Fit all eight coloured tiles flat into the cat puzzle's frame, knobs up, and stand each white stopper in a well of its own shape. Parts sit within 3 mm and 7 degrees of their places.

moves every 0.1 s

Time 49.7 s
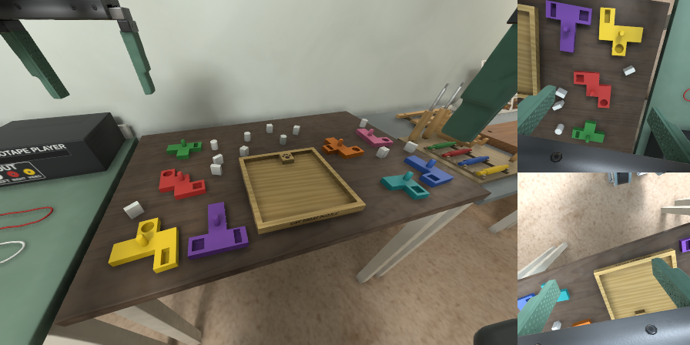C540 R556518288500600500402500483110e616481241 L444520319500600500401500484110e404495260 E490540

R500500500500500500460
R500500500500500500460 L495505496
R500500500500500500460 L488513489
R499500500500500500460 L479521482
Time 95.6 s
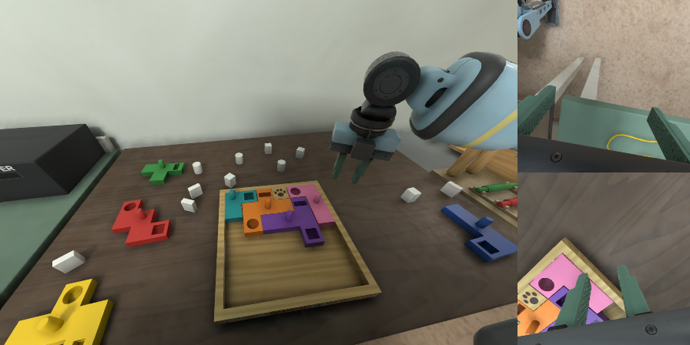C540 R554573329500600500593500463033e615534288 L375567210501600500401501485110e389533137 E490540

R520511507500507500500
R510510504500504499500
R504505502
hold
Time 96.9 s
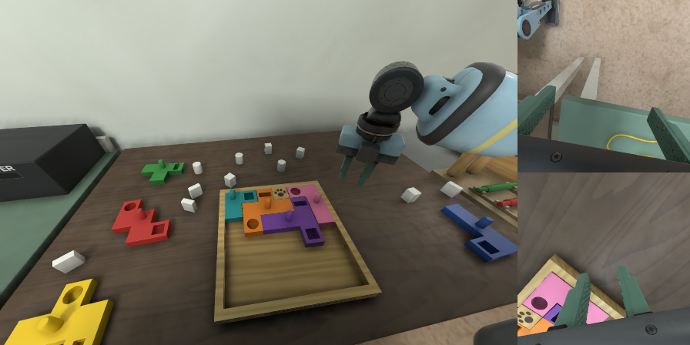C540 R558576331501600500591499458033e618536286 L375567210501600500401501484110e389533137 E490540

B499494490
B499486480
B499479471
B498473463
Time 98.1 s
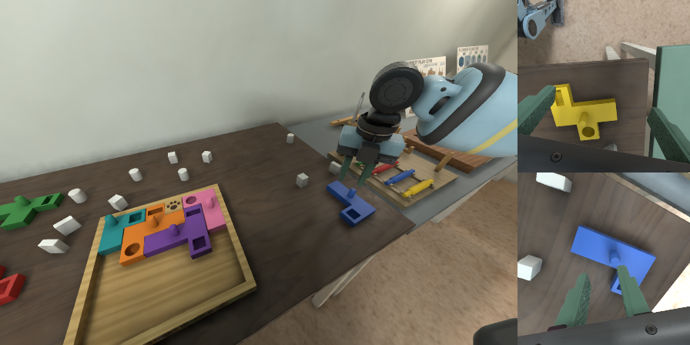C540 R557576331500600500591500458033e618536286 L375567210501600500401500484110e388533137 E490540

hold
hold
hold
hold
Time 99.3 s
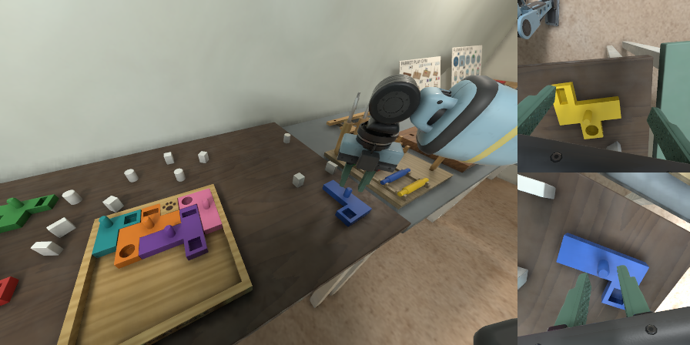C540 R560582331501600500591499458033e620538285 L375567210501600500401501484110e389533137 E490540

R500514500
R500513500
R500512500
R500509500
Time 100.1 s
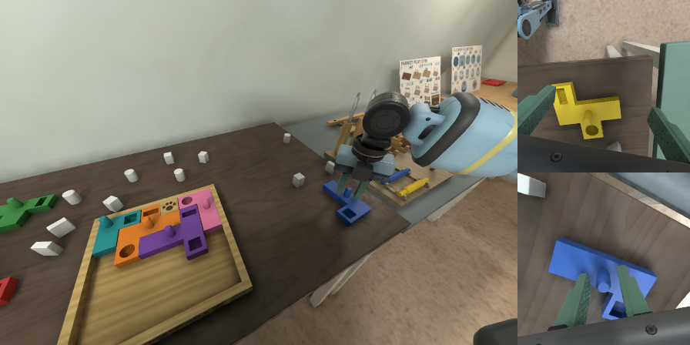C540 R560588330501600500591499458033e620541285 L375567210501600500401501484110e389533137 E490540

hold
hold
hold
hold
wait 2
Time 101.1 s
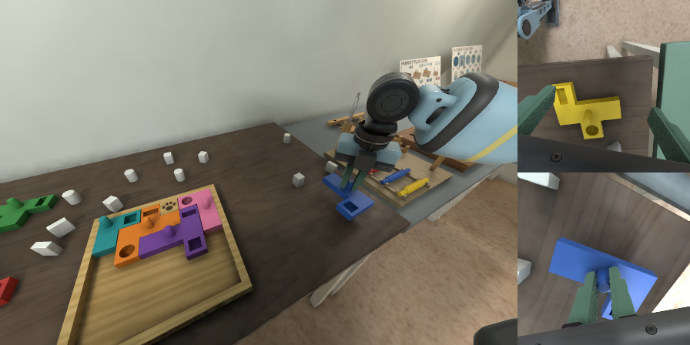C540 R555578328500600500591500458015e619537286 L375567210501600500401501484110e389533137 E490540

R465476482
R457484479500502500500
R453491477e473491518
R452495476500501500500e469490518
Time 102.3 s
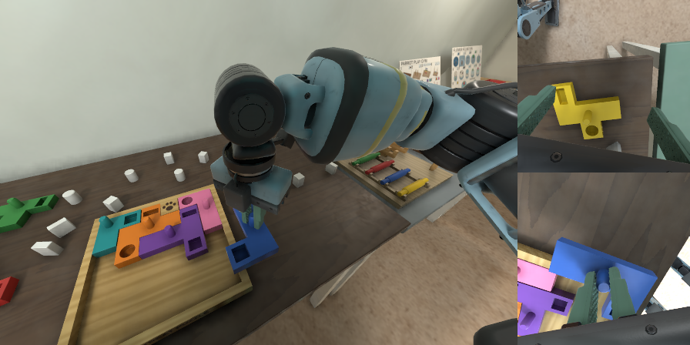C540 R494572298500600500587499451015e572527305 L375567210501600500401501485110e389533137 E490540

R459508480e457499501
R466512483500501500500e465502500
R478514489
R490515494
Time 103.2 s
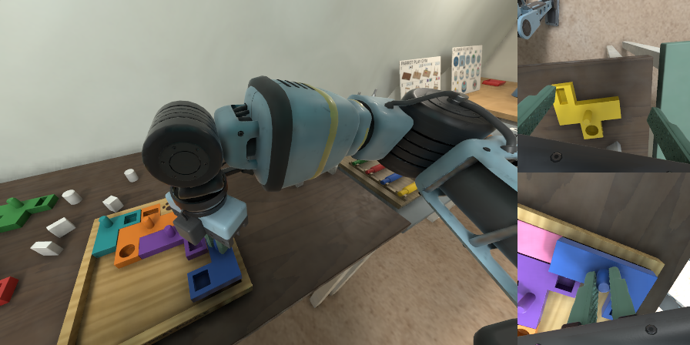C540 R480579291500600500587500450015e556529305 L375567210501600500401501485110e389533137 E490540

R499504499500500501500
R499506500
R500508500
R500509500
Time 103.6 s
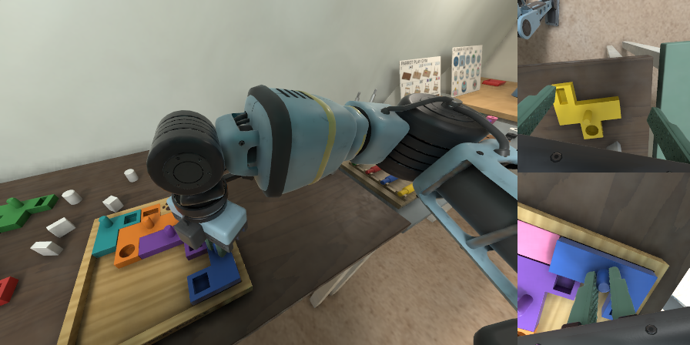C540 R480582291499600500586501450015e556531305 L375567210501600500401501484110e389533137 E490540

R500508500
R500507500
R500505500
hold
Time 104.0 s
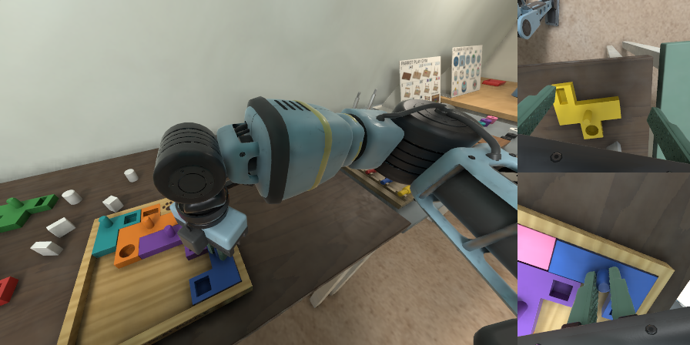C540 R480585291499600500586501450015e556532306 L375567210501600500401501484110e389533137 E490540

hold
E508500
E530500
E563500
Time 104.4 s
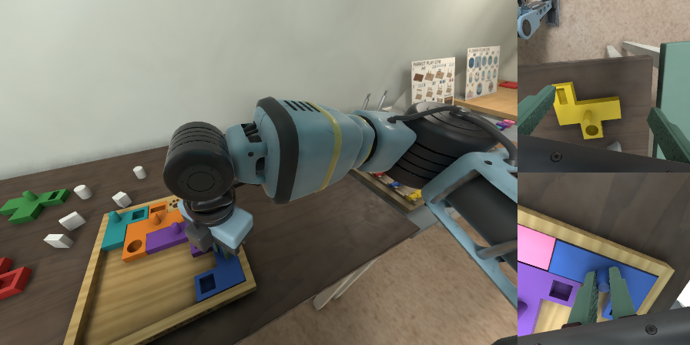C540 R484585292499600500583501444015e561532302 L374567219501600500400501491110e383533145 E494540

E596500
E619500
E628500
E622500
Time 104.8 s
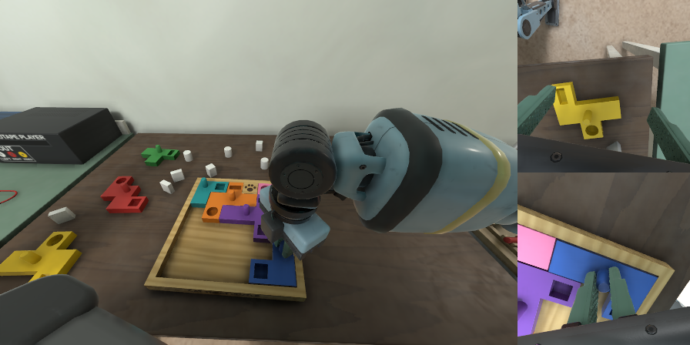C540 R516585291499600500546500411015e588532263 L384567281501600500409501540110e356533211 E523540

E600500
E566500
hold
hold
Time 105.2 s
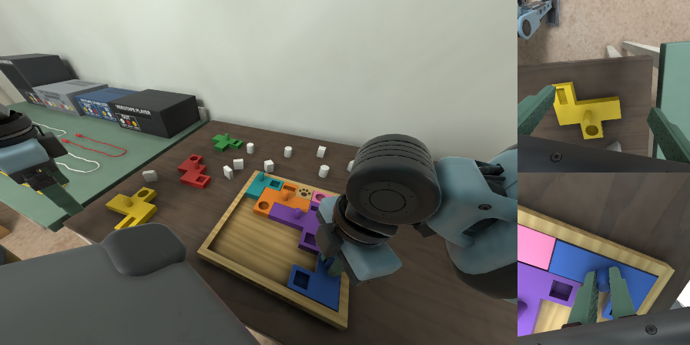C540 R532585284499600500519500402015e594532237 L403567311501600500423501564110e357533252 E539540

hold
hold
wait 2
R500500500500500500518 L509500507500500500460
R500498500 L519501514500500500460
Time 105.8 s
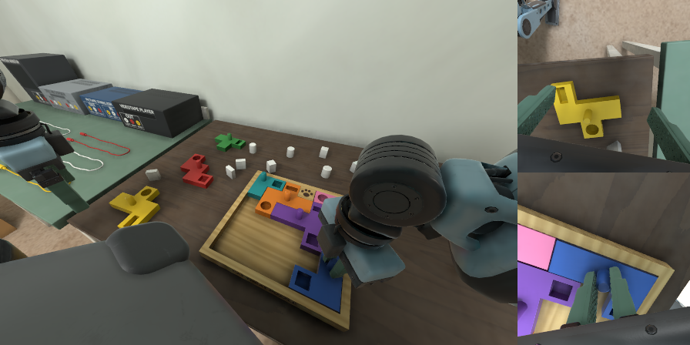C540 R533585284499600500518500402023e594533236 L406567313501600500424501565109e357532256 E540540

R502488500 L526503518500501500460
R505476499 L527506519500501500460e505484533
R513469495 L522514516500500500460e505485525
R524468490500501500500 L515522511501500500467e504495517
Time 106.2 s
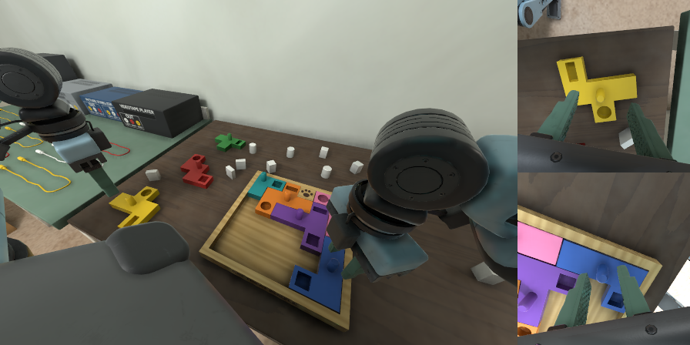C540 R536576283499600501518501402033e595528233 L416571321500600499425501566051e359527270 E540540

R537476484500502500500e522488471 L508522506e501502508
R546484479500502500500e527493463 L504518502
R549492476500502500500 L502510500
R549498474
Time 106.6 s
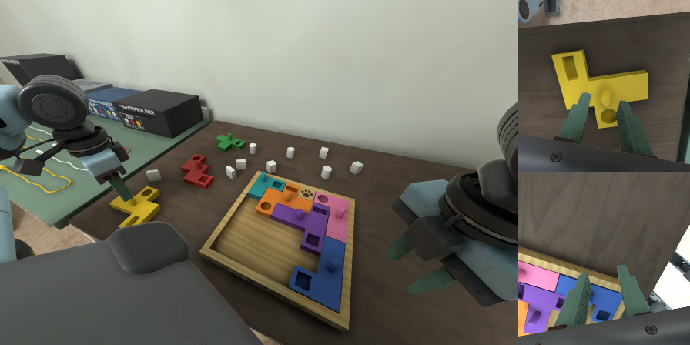C540 R555569274499600501515501401033e606526218 L419579322500600500425500566032e359527273 E540540

R548500472499502500500
R546500469e520505453
R544500466500502499500e517505451
R542500464500502499500e514507449
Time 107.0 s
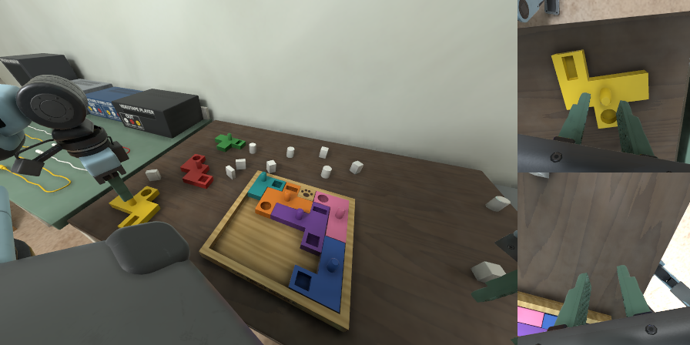C540 R575569260500600501512501401033e616529196 L419578322500600500425500566032e359527272 E540540

R540500462499502500500e510506448
R537500460499502500500e507508447
R534500457500502500500e502507445
R531500454500502500500
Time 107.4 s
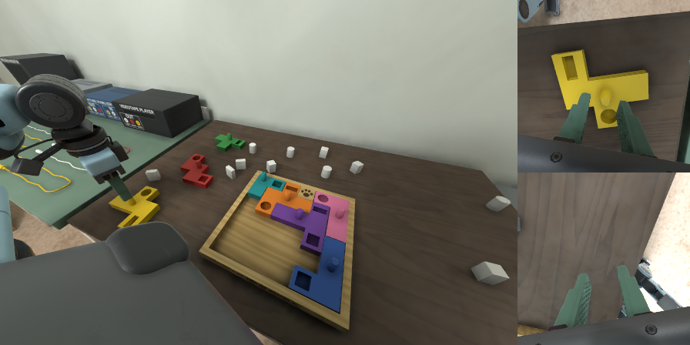C540 R592568242499600501509501400033e619532172 L419578322500600500425500566032e359527272 E540540

R527500452499502500500
R523500450499502500500
R519500449500502500500
R515500448500502499500
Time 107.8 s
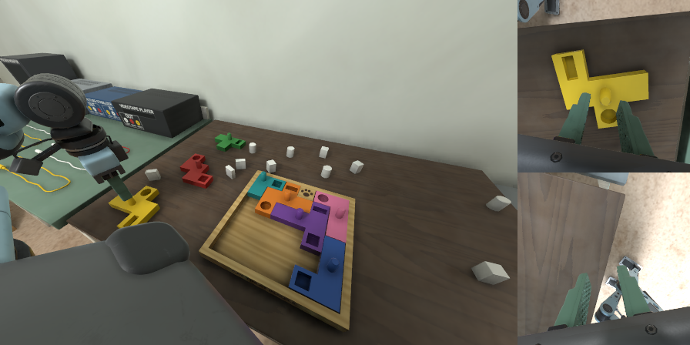C540 R602568220499600501506501400033e614536147 L418578322500600500425500566032e359527272 E540540

R511500447499502499500
R507500446499502500500
R504500445500502500500
R500500445500502500500
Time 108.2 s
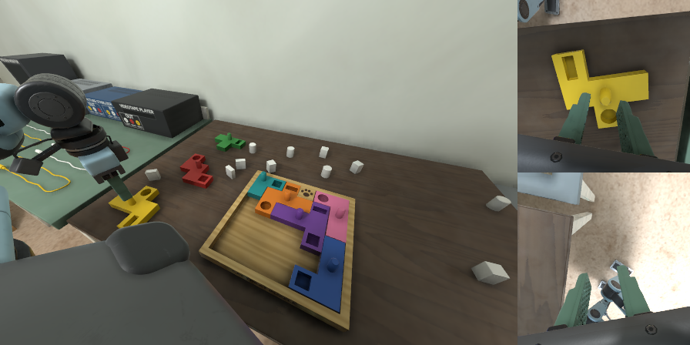C540 R606568199500600500503500400033e601541124 L419578322500600500425500566032e359527272 E540540

R497500445500502500500
R494500446500502500500
R492500447499502501500e445499459
R490501448499502501500e438488463
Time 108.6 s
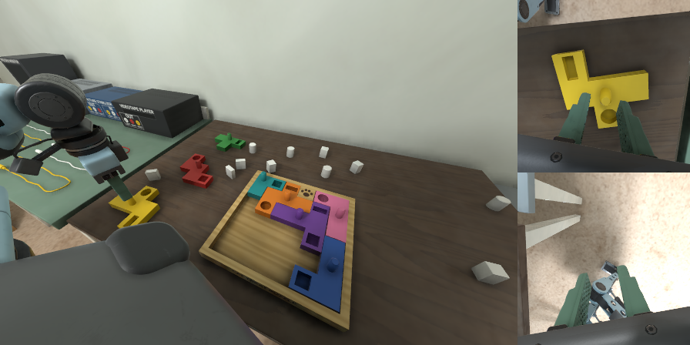C540 R603568172500600501500501400033e579544104 L419578322500600500425500566032e359527272 E540540

R489500451500502500500e435484470
R488500458500502500500e438480478
R490500468e451481487
R493500478500501500500e468491494
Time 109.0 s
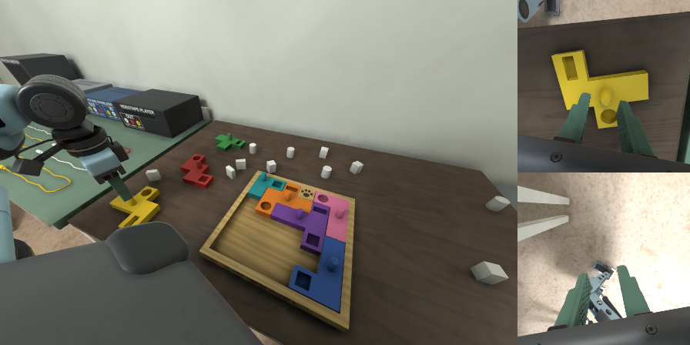C540 R599568153500600500497500400033e553536094 L419578322500600500425500566032e359527272 E540540

R497500489
L500500500
hold
hold
hold
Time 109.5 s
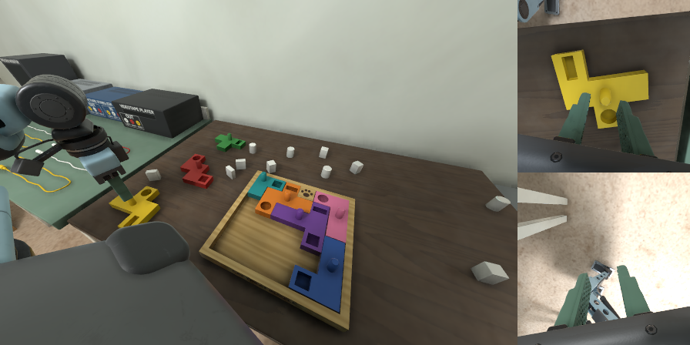C540 R598568150500600500497500400033e550536094 L419578322500600500425500566032e359527272 E540540

hold
R501500500
hold
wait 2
L500506501
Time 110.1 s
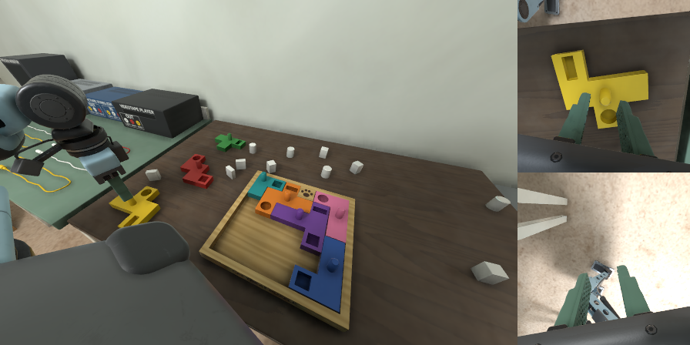C540 R598568150500600500497500400033e550536094 L419578322500600500425500566032e359527272 E540540

L500513503
L499516502
L499516501500500499500
L500513501
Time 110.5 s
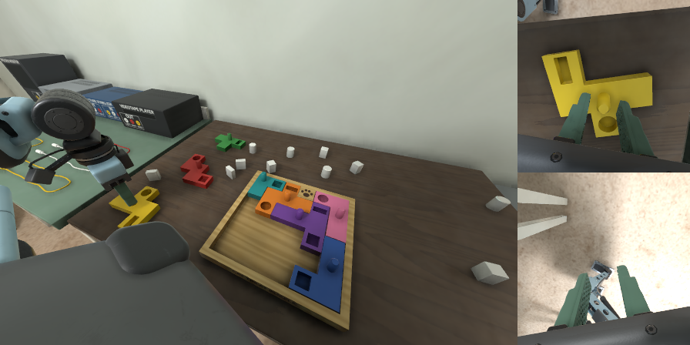C540 R598568150500600500497500400033e550536094 L418585323501600500425501566032e359527272 E540540

L500509500
hold
L500501500
L500500500500500500467
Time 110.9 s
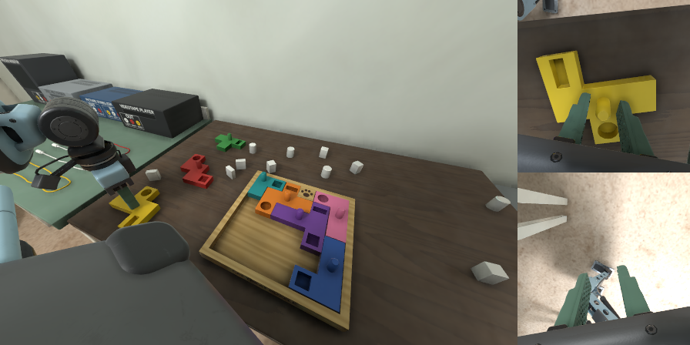C540 R598568150500600500497500400033e550536094 L418587323501600500425501566032e359527272 E540540

hold
hold
hold
hold
hold
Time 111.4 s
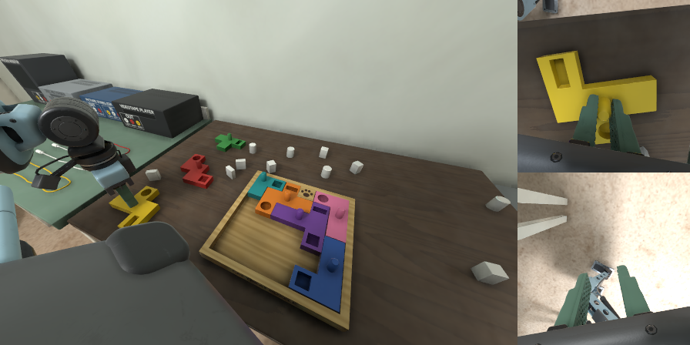C540 R598568150500600500497500400033e550536094 L418587323501600500425501566015e359527272 E540540

L502488500
L505475501500502500500e501502505
L513468504500506500500e503506518
L524467507500511500500
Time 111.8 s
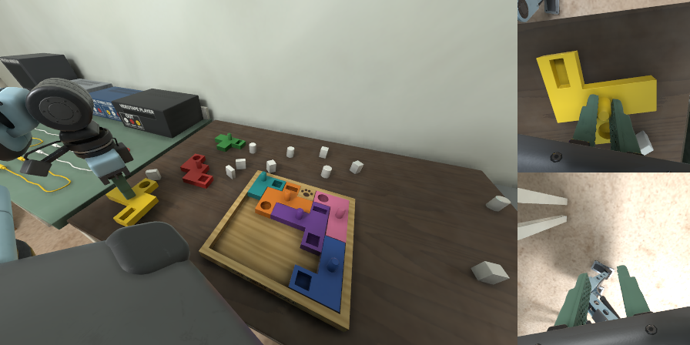C540 R598568150500600500497500400033e550536094 L421578324501600500428501569015e360528276 E540540

L537473508500516500500
L547481508500520500500
L552489506500523500500
L554495503500524500500
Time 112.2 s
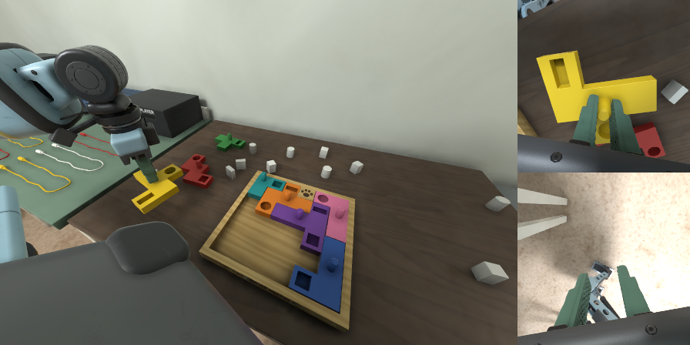C540 R598568150500600500497500400033e550536094 L440569327501600500451501587015e369533301 E540540

L555498500500524500500
L555500497500524500500
L554501492500524499500e559523548
L553500488500524499500e557511538
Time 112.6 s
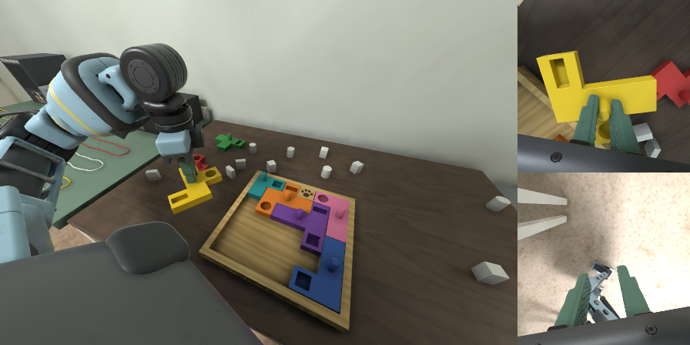C540 R598568150500600500497500400033e550536094 L464568325501600499486501599015e393545326 E540540

L552499484500524500500e555499531
L551500480500524500500e554489524
L549500476500524499500e550484518
L547499473500523499500e550479513
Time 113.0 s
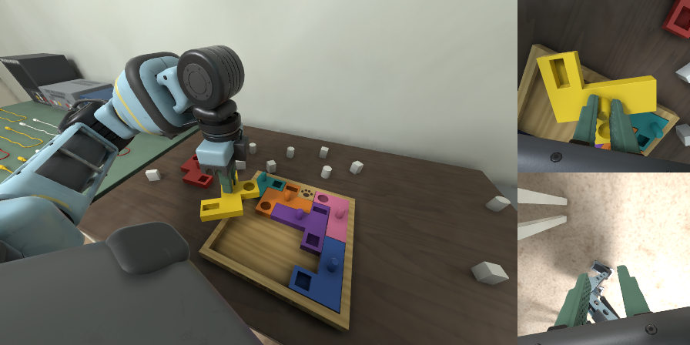C540 R598568150500600500497500400033e550536094 L486568316500600500523500597015e417542337 E540540

L545499469500523499500e549476509
Re500501500 L543499467500524499500e548473504
L540500465500524499500e550480501
L536500465500522500500e551490499
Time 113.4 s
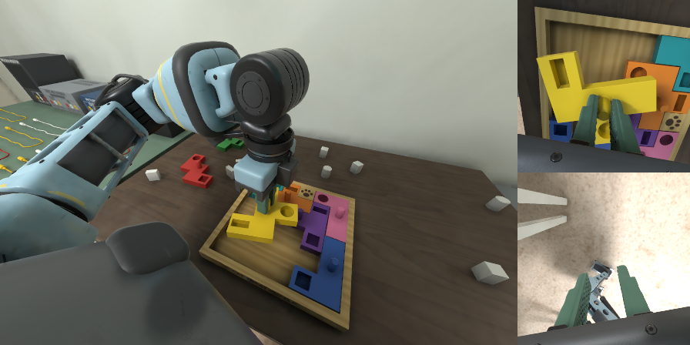C540 R598568150500600500497500400033e550536094 L505568302500600501556499583015e440532340 E540540

L529500469499519500500e544497497
L522502476499514499500e532499496
R500500500 L512510487500508499500
L503518496
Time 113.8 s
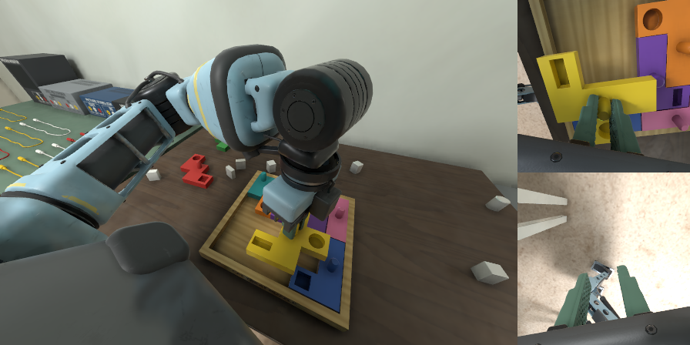C540 R598568150500600500497500400033e550536094 L514570292500600500572499569015e455531339 E540540

L500521499
L499520500
L500512500
hold
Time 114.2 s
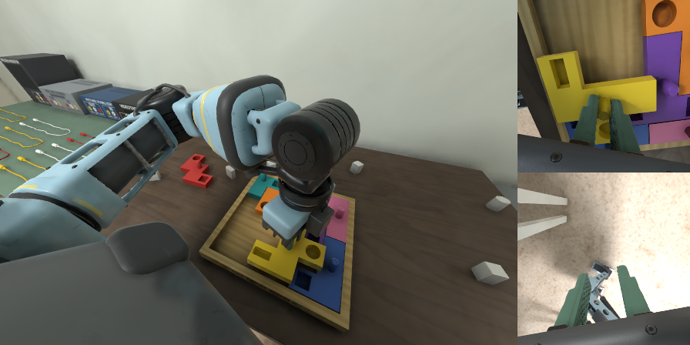C540 R598568150500600500497500400033e550536094 L514578291501600500573499569015e454536339 E540540

hold
hold
L498500500
L496501499499500501500
L497502499
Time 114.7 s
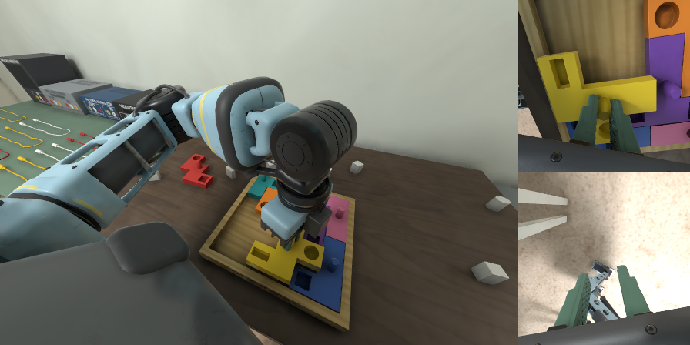C540 R598568150500600500497500400033e550536094 L514578291500600499573500569015e454536339 E540540

L499503500
L500505500
L500506500
L500507500
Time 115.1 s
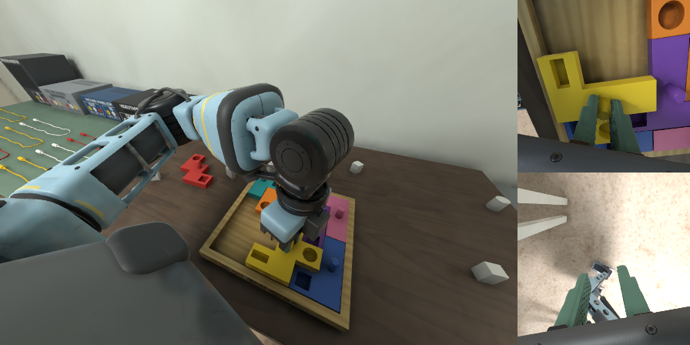C540 R598568150500600500497500400033e550536094 L514580291500600499573501569015e454537339 E540540

L500509500
L500509499
L500507499
L500504500
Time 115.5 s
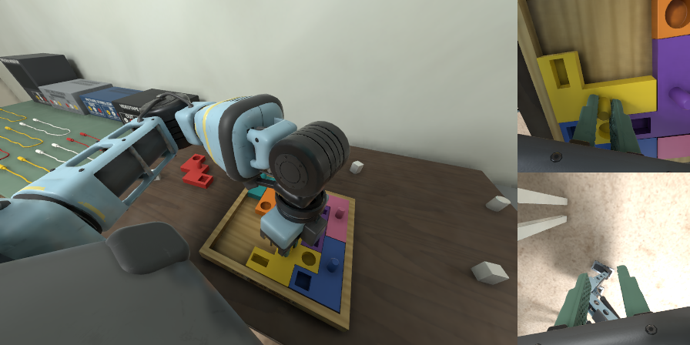C540 R598568150500600500497500400033e550536094 L514584291500600499573501569015e454540339 E540540

hold
hold
L500500500500500500518
hold
hold
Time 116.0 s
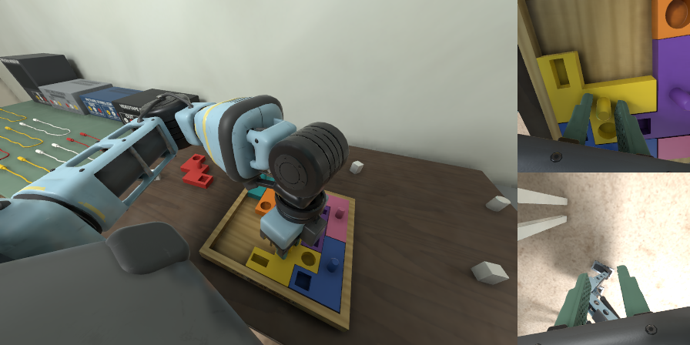C540 R598568150500600500497500400033e550536094 L514584291500600499573500569027e454540339 E540540

hold
L499499501
L496491504
L491483510500501500500
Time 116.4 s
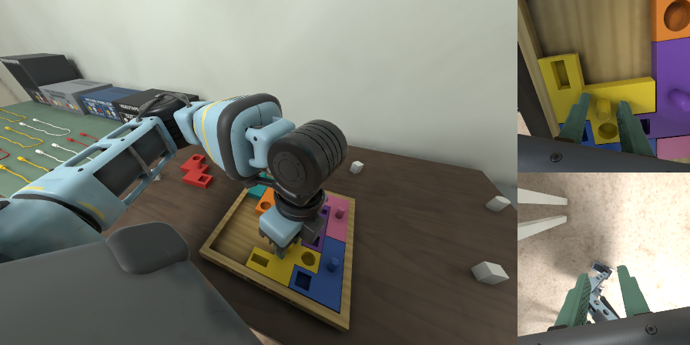C540 R598568150500600500497500400033e550536094 L513583292500600499573501569033e452539340 E540540

L482482519500502500500
L474486528500503500500e457494503
L469490534500504500500e451496500
L466494537500504500500
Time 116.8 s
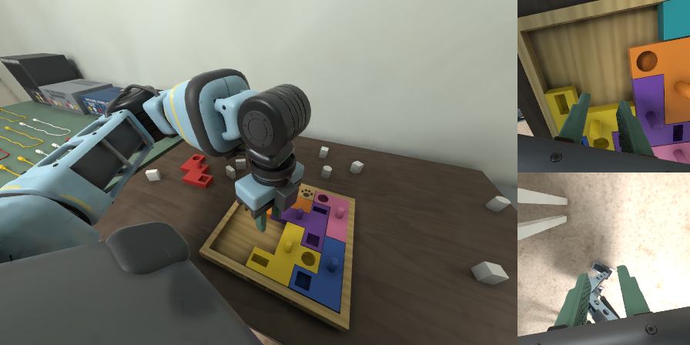C540 R598568150500600501497501400033e550536094 L503576303500600499576500565033e436537340 E540540

L465497537500504500500
L465499538500504501500
L465500538500505501500
L465500538501505500500
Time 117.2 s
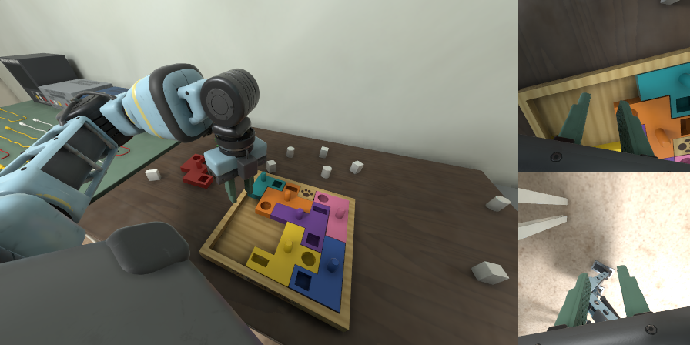C540 R598568150500600501497501400033e550536094 L487575320500600499580501560033e414540336 E540540

L465501538501504500500
L465501538500504500500
L466500538500504500500
L466500538501504501500
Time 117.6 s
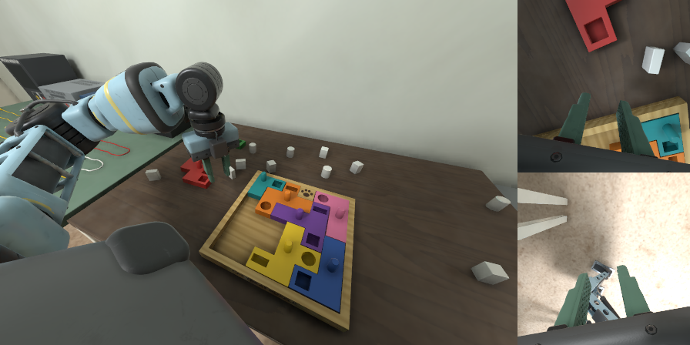C540 R598568150500600501497501400033e550536094 L472576337501600499584500555033e397541329 E540540

L465501538501504501500
L466502537500504500500
L469502534501504500500
L474504529501504500500
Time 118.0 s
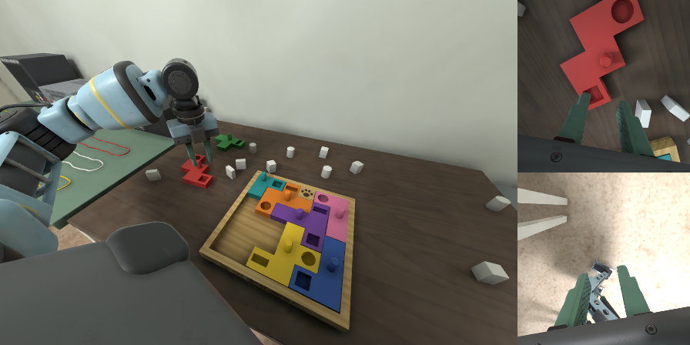C540 R598568150500600501497501400033e550536094 L458576353501600499587500550033e389542323 E540540

L481505522
L487506514500501500500
L493504507
hold
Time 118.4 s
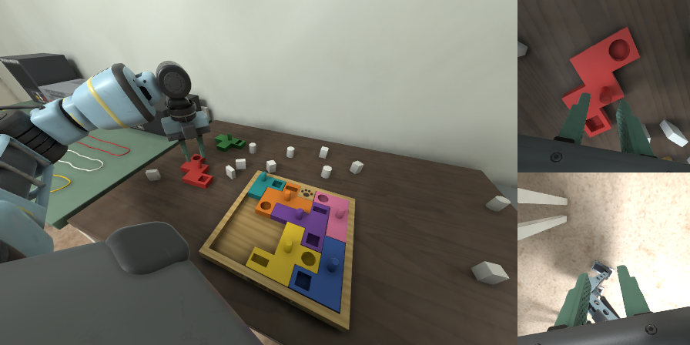C540 R598568150500600500497500400033e550536094 L451578360501600499588499547033e386542321 E540540

hold
hold
L502506500
L503513500
L502516500
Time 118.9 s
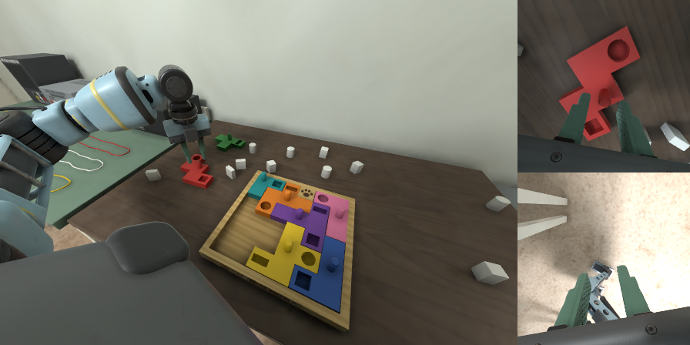C540 R598568150500600500497500400033e550536094 L452581360501600499588499547033e387543321 E540540

L500515500
L500511500
L500508500
L500505500
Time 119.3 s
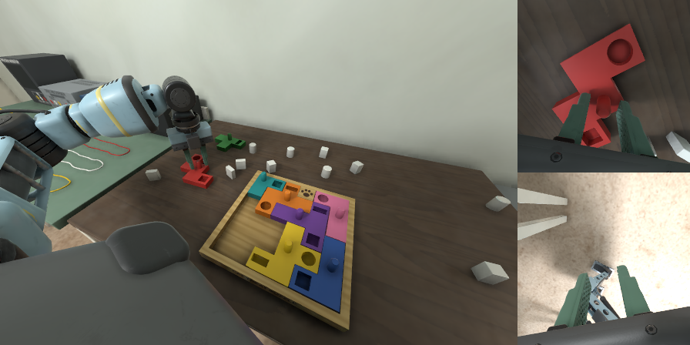C540 R598568150500600500497500400033e550536094 L452586360501600499588499548033e386543321 E540540

hold
hold
L500499500500500500467
hold
